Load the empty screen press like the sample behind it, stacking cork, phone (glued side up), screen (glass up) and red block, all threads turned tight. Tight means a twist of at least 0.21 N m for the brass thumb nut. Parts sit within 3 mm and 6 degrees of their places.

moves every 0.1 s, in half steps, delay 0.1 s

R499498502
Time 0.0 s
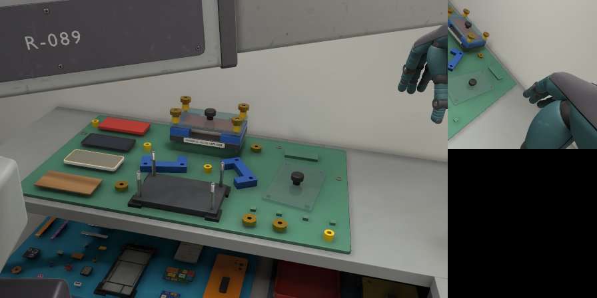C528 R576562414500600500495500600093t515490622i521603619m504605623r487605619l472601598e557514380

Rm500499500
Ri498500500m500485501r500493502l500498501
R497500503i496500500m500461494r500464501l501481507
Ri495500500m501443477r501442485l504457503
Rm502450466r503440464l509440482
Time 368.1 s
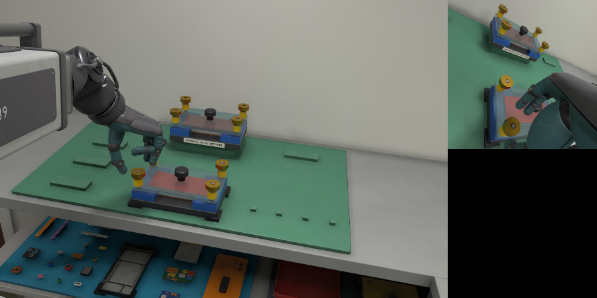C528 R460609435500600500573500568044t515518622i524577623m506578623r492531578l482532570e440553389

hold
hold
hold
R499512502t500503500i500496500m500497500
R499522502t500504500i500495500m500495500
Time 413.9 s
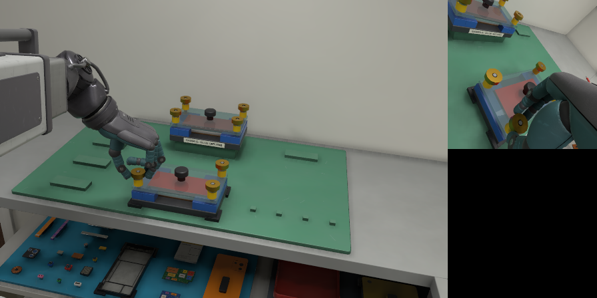C528 R460614435500600500595500530023t515527622i524566623m506566623r491531579l481532571e435558399

Rt500503499i500498499m500498499
Rt501513496i499494499m500492497r500499496l501499498
Rt502519493i498491498m499489496l502499496
Rr500499496
Rt502519493i499489497m499489496r500499496l502500496
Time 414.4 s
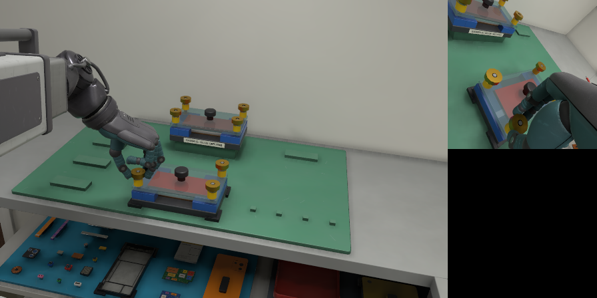C528 R460614435500600500595500530020t516530622i524564623m506565623r491531576l482532568e435558399

Rr500499496l502499496
Rr500499496l501499496
Ri498490498r500499496l501499496
R500498500500512500500
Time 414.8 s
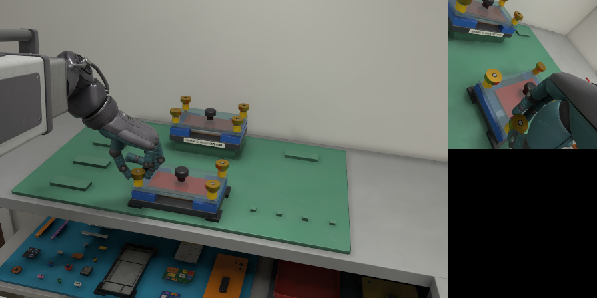C528 R460614435500600500595500530019t516530622i524563623m506564623r492529572l483530562e435558399

R500498500500524500500t501519493r500499496l501500497
R500500503500532500500t501520493m500488496r500499496
R500500500500534500500t503522492i498488497m500487495r500499496
R500500500500534500500t505524491m500485494r500500496l500501499
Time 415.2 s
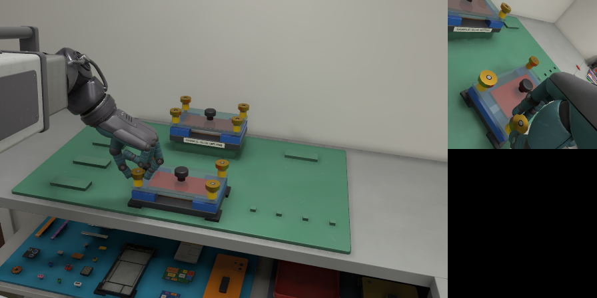C528 R460614436500600500599500513018t513530622i524562623m506565623r492528568l484530559e434558403

R500500500499532502500t507526489i497487496m499484493l500501499
R500500500499528502500r500500497
R501500498497524500500t509525489r500500497
R501498498498522499500t511525489
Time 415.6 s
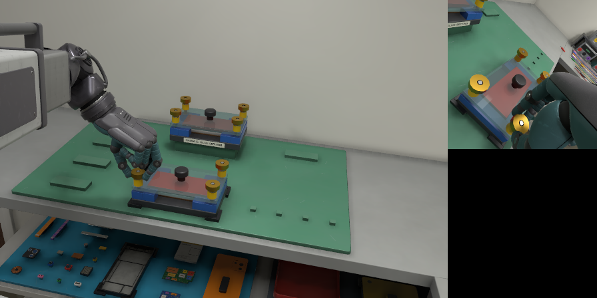C528 R460614436500600500600500492017t510531621i525562623m505565623r492528565l483531557e433558409

R501498498500520500500
R500498497500516500500t513525489i496487496r500501498
R500500500500496500500
Rt515525489i496486496m500484493
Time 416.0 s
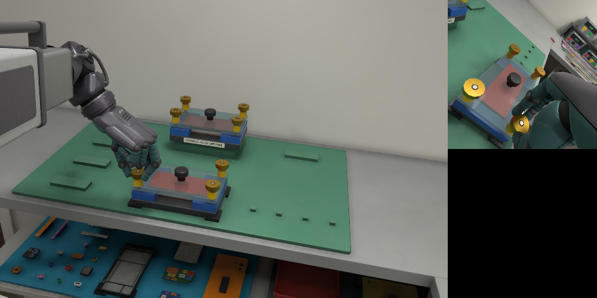C528 R460614436500600500598500481017t509531621i525562623m505565623r492529564l483531557e432558413

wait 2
Rt515526489i497484496
Rt511517494i498489497m500489496
Rt502504499i499497499m500498499r500500499l501500500
Rt499500500i500501500m500501500r500499500l500500501
Rt500500499r499500500l500500501
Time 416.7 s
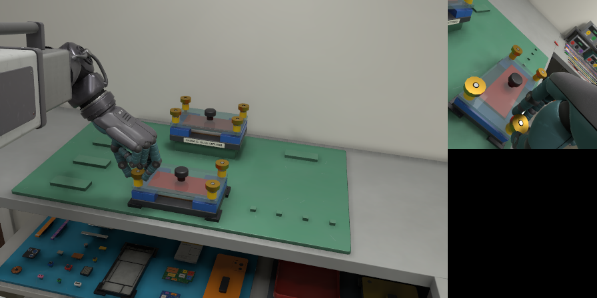C528 R460614436500600500599500485019t509530621i525563623m506565623r492529564l483531556e432558412

Rt501500500i500501500m500501500r500501500l500500501
Rt501499500i500501500l501500500
R502496507500496500500t501496500i499504500m499503500r500500499
R502478523500482500500t503493500i499509499m500507499r500500503l500499504
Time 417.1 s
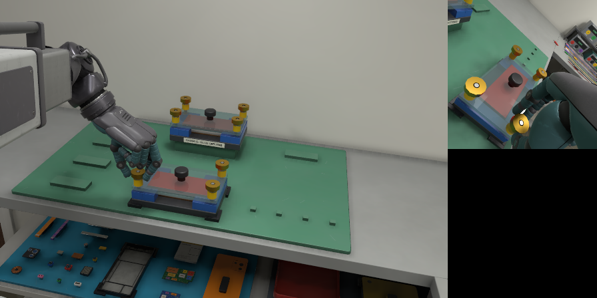C528 R460614436500600500599500485023t509529621i525566623m506567624r493529565l483531557e432558412

R500458543500464500500t504491501i499510500m500511499r499501505l500500504
R503446558500444500500t504490501i500510500m500512499r499501506l499501509
R505444559500428500500t503490500i500510500m500510500l500501505
R506444542500422500500t502490500i500509500m500508500r500501503l500500506
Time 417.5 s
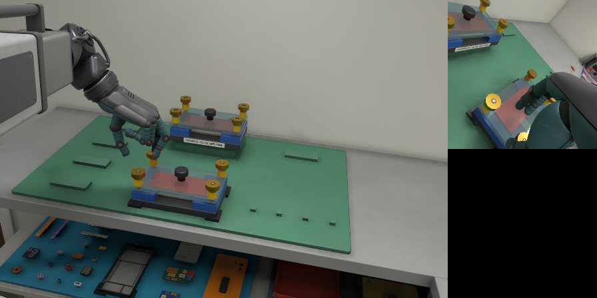C528 R460605445500600500599500516045t514518622i524578623m506580623r492530571l482531563e433552413

R505444515500422500500m501504500r500501503l500500505
R503448484502424501500r500501503
R501452462502430501500t500499500r499501503
R500460450502440501500l500501502
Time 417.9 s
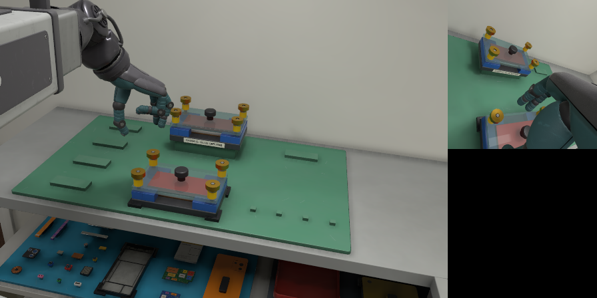C528 R461594447500600499575500566060t515510622i524585623m507585623r492531575l482531568e440542403

R498468451502452501500r500500502
R497478463500466500500l501501502
R498488480500480500500
hold
